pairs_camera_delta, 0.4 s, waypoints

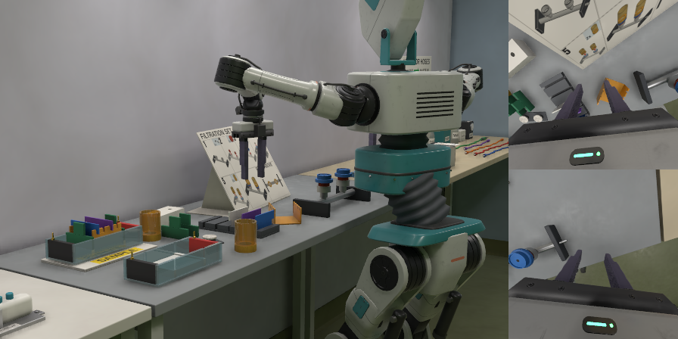R 458 -49 2602, 0 99 16, 87 -8 48, 56. L -4 16 2225, 0 99 16, 79 -10 61, 53. Base. Camera 1281, 0 -99 -15

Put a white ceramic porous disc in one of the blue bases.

R: position x=+0 y=+0 z=+0 rotation rx=+0.1 ry=+0.0 rz=+0.0 | L: position x=-147 y=+23 z=-75 rotation rx=-0.6 ry=-13.4 rz=-1.9 | base forward=+0 left=+0 turn_left=+0.0
